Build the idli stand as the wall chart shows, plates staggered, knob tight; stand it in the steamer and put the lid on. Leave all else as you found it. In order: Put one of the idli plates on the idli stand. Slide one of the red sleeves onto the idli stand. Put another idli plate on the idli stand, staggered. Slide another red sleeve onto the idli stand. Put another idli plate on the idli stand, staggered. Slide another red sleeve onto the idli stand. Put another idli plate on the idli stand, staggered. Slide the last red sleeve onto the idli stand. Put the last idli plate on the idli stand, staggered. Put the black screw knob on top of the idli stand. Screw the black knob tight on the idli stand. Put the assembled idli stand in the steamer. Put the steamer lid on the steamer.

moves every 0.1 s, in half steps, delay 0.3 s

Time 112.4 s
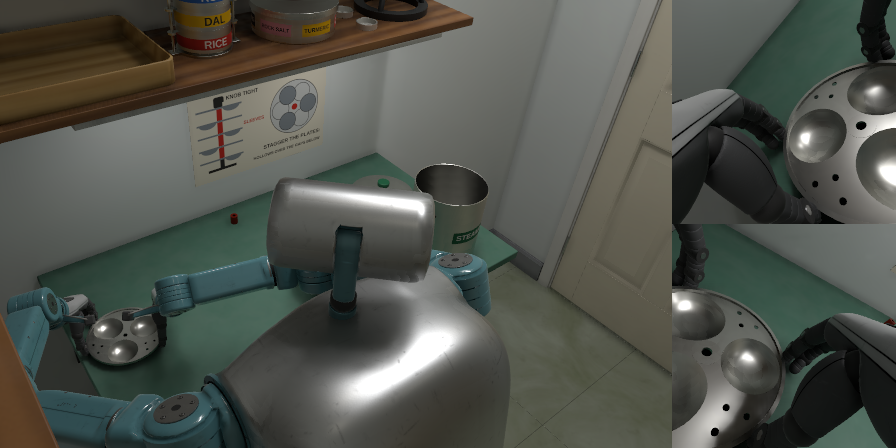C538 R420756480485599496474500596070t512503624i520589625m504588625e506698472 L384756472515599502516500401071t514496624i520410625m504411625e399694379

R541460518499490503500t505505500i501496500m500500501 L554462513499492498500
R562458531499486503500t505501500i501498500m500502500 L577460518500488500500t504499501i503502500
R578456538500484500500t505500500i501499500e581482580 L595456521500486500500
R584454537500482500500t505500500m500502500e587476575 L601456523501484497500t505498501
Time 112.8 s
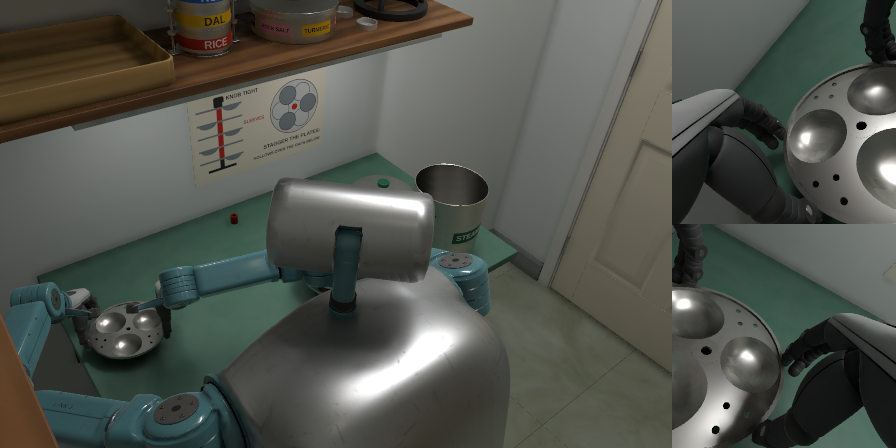C538 R425750482485599496470500596062t511508624i520587625m504584625e511697480 L389750473515599503520500402071t514497624i520411625m504411625e397691378

R585454539500482500500t505500500i501500500e594476566 L604456523501484497500
R585454539498482501500t505500501m500501501e596476555 L605454525502484499500
R585456539498482501500i501501500e599474547 L606454524500484500500i501501500
R585454539500482500500t505500501m500501500 L605456522500484500500t504497500
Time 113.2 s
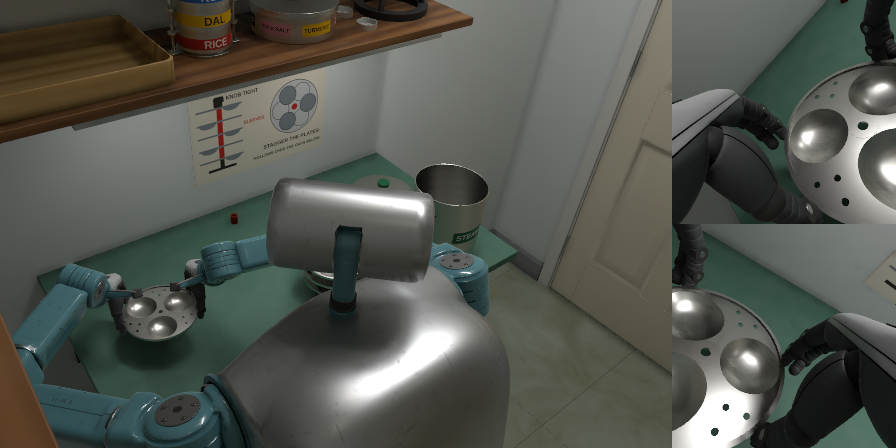C538 R443741491486599494459499591067t511505624i520587625m504587625e530693496 L408741477514599505532500405071t515497625i522411625m504411625e397688380

R585454539500482500500 L605456525501484497500
R585456539497482499500 L605454525501484497500e530484568
R585454536497482499500t506503500 L605454525502484499500t505497500i500501501e537480573
R585454536500482500500t505506500i501497500m500499500 L605454522502484499500e547480577
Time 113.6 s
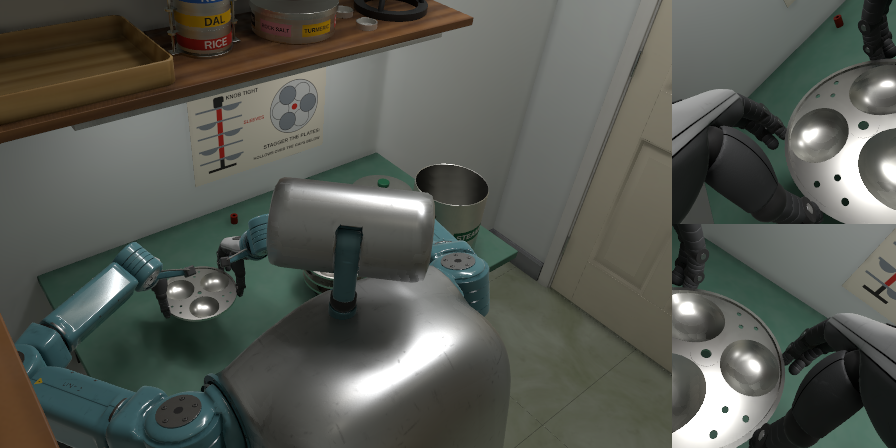C538 R462732499486599493448499585070t511503624i520589625m504588625e552688504 L429732482514599506543500410070t515496624i522411625m504411625e401686390

R584456537500482500500m500498500 L605454522502482499500
R584456537500482500500t505504501m500499500 L605454525500482500500
R583454535498482501500t505502501i501498501 L605454525500484500500
R583454535498484501500t505501501m500501500 L606454524500484500500
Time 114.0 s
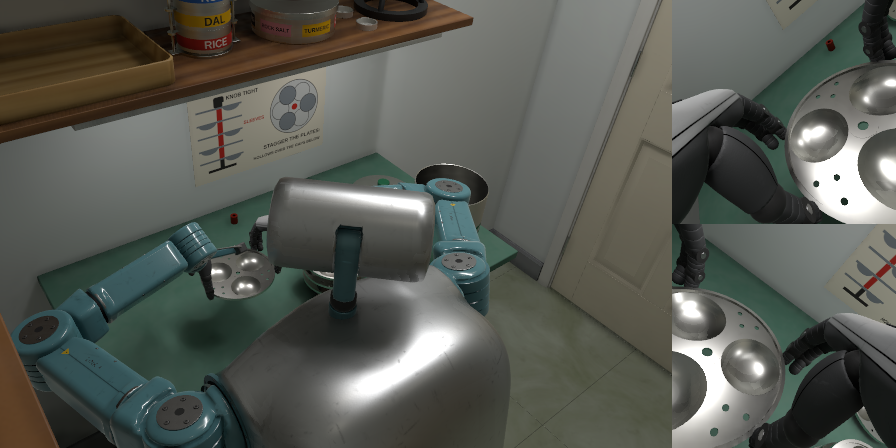C538 R481723508488599490437500578068t511505624i520589625m504587625e575681505 L451723486513599508554500416070t515496624i521410626m504411625e410682405

R582456534500484500500i501498500 L604456523502482499500e584466569
R578460531500484500500 L599458524502484499500e582444559
R560468523500486500500t506506500i501496500m500499500 L577468518502488499500t506497500i500501499e568440542
R538476513500490500500t506508500i501495500m500498500 L552478514502492499500e549452525
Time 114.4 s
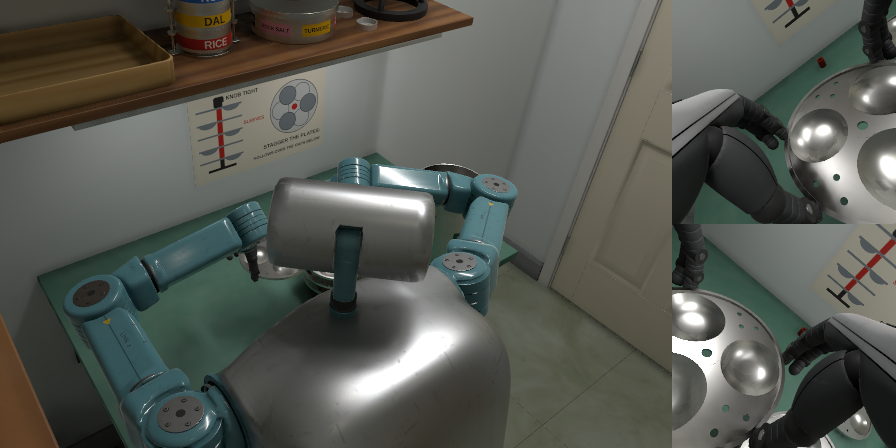C538 R499714516489599489428500570069t511504624i520589626m504587625e595675500 L472714491512599509564500423070t514496624i521411626m504411625e426677421

R516488504t506507500m500499500 L526488508e526474513
R502496499498498501500t505503501i501497501 L510494506499498498500t506497501i501501500
R498500497t505501501m500501500
Ri500498500
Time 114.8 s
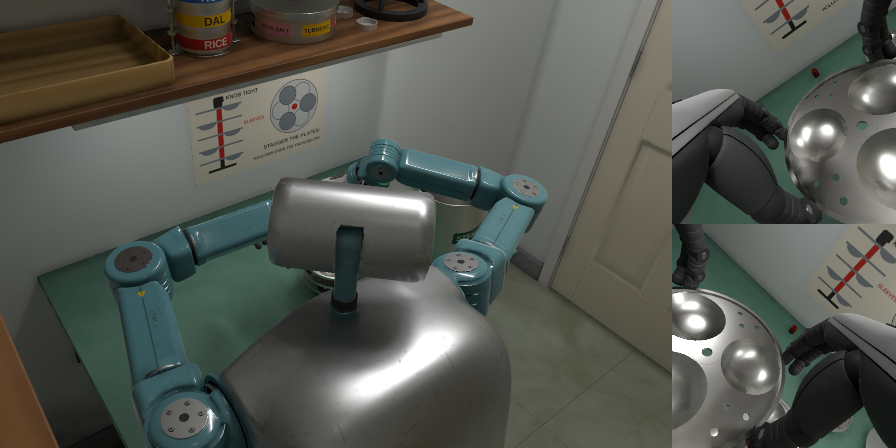C538 R509709521490599489424500565067t511505624i520589625m504586625e603672495 L483709494511599511569500427070t514496624i521411625m504411625e436667427

Rt505501500 B499499500
Rt506504500i501497500 L503498501t507497500 B494494500
Rt506506500i501496500m500499500 B485484500
Rt506504500i501497500m501500500 B475474500
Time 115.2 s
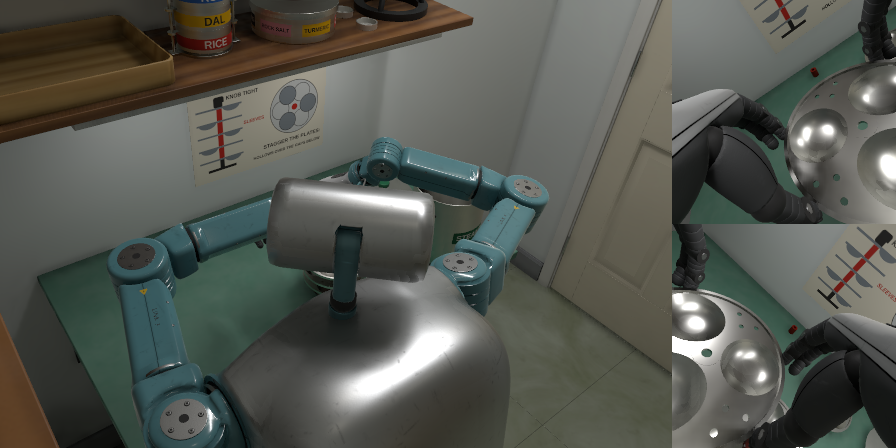C538 R509709521490599488424500564069t511504624i520589625m504587625e603673495 L483709494511599510569499427070t514496625i521410625m504411625e437667427

Rt506502501i501498500 B467465500
Rt505501501m500501500 Li501502501 B463460501
Rt505501501 B462458501
Ri501499500 B463461500
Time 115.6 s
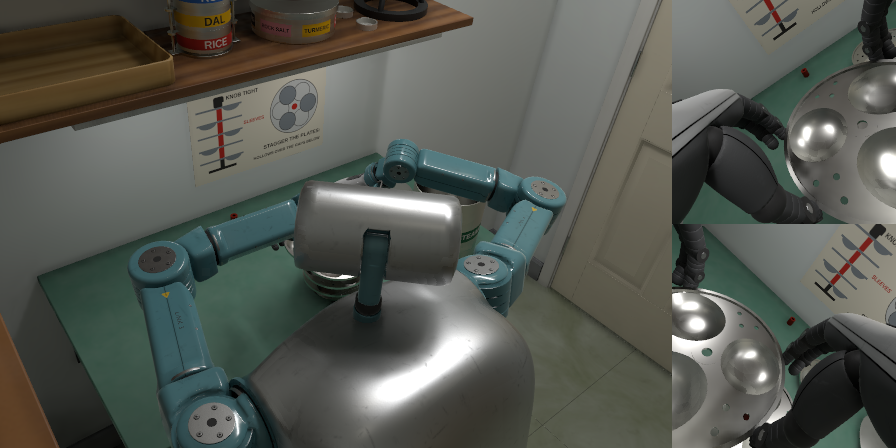C538 R523709519490599488423500564068t511504624i520589625m505587625e617673494 L498709492511599510569499427070t515496624i521410625m504411625e451667425

Rt505501500 B467466500
B475474501
B485484501
B495494500
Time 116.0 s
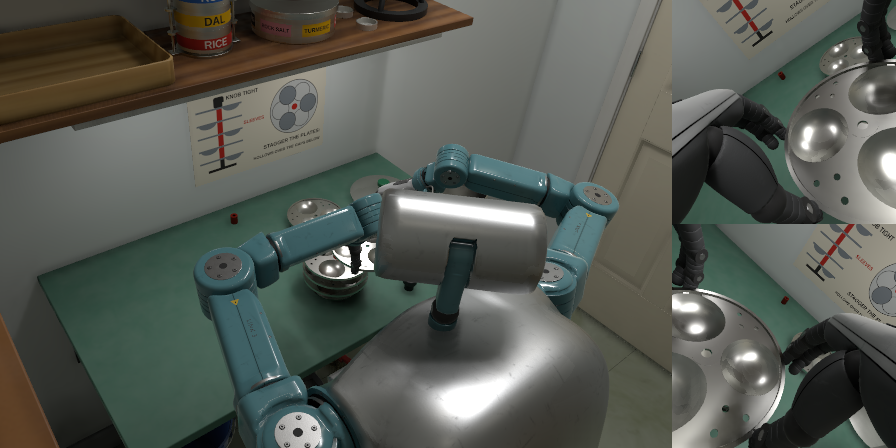C538 R547709517490599488423500564069t511503624i520589625m504587625e641673492 L522709490511599510569500428070t515496624i521411626m504411625e475667423

R493500495m500501500 L498500504
hold
hold
Li501502500
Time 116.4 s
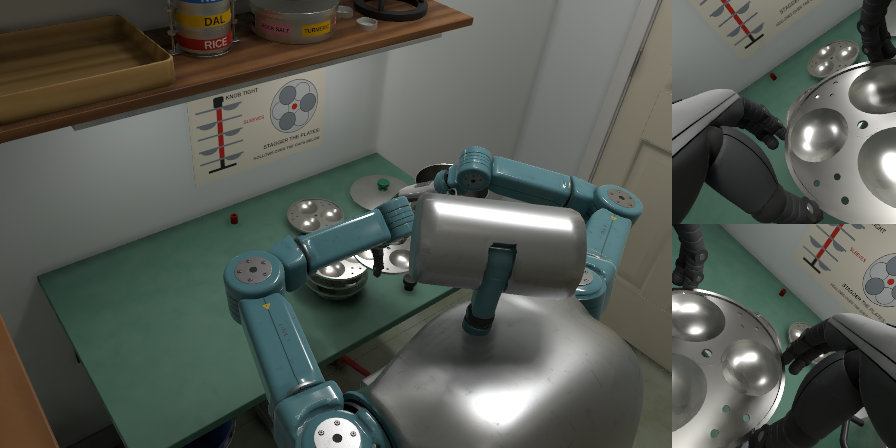C538 R553709517490599488423500564070t511503624i520589625m504587625e647673491 L527709489511599510569499428070t515496624i521411626m504411625e481667422

hold
Ri501499500
hold
Li500501499
Lt506497501
hold
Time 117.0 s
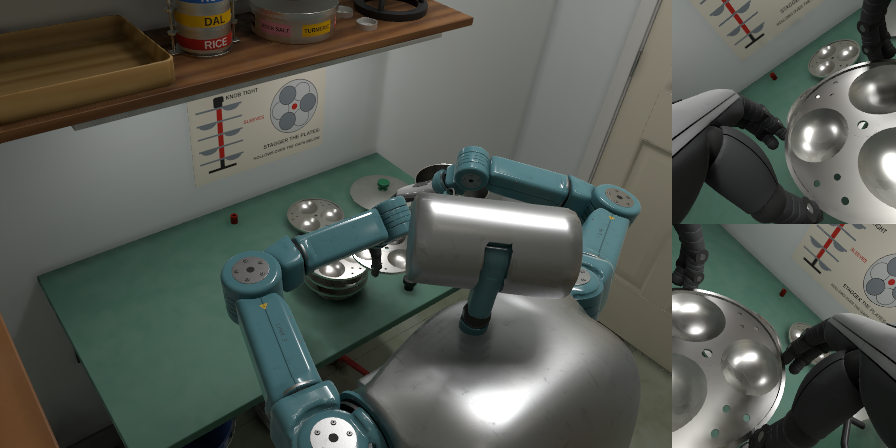C538 R553709517490599488423500564070t511503624i520589625m504588625e647673491 L527709489511599510569499428070t515496624i521411625m504411625e480667422

R496506493 L503506501
R498518492500500500500 L502516499502500499500e497500499
R498526489 L502524499i501501501e497496499
R498528489 L502526499e496496498
R498520492 L502518499t506497500e500498500
R496510493 L501508502500500500500t503499500i501502500m500501500
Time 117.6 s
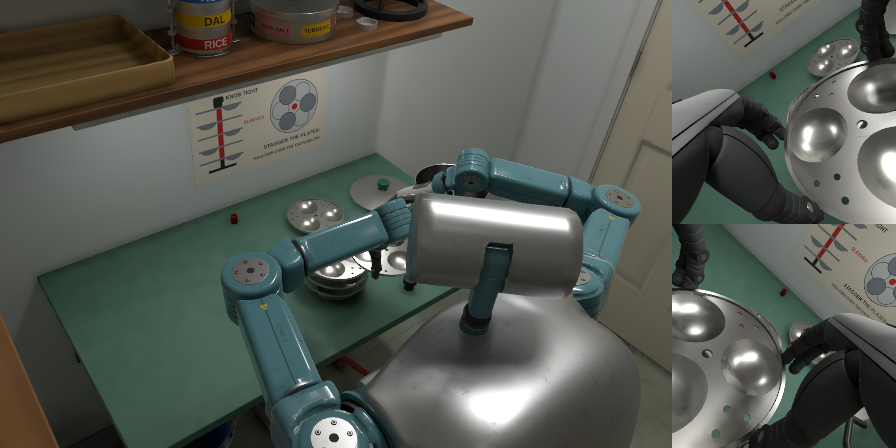C538 R552711516490599488423500564071t511503624i520590625m504588625e647673491 L527711489511599510569500427070t515496625i521411625m504411625e480667422

Lt501493500i500506500m500503500
Lt501487500i500509500m500505500
Lt501486500
R492500502 L498496508t502491500i500505500m500501500
